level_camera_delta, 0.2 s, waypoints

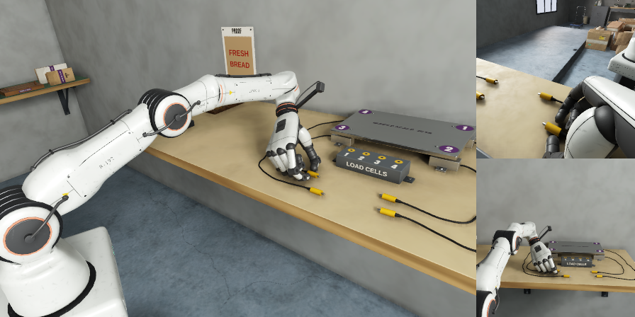R 165 475 792, 43 85 -30, -57 0 -82, 14, tips 24 42 155, 24 92 156, 9 62 105, -14 57 94, -30 56 85. Camera 475, -4 45 89, 100 9 0

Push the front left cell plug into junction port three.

R500503500500500500501t500500500i500500500m500500500r500500500l500500500
